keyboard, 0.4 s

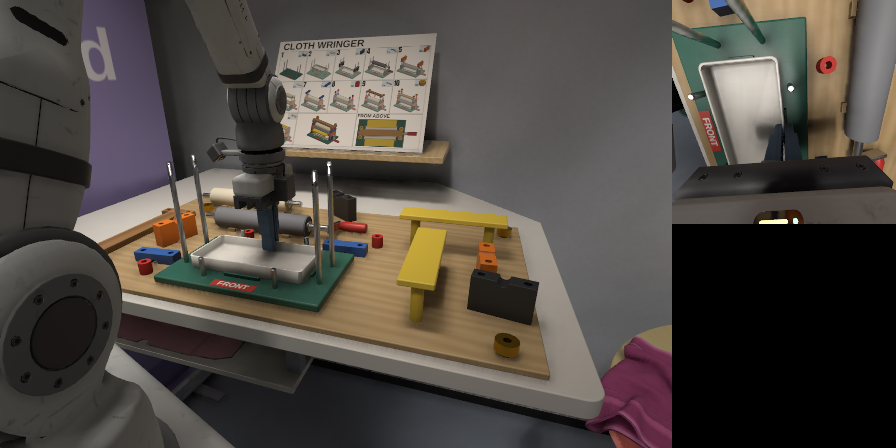R -115 256 581, 0 100 0, 33 0 94, 2. Camera 299, -1 36 93, 100 2 0

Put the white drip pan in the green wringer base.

> f2 z14
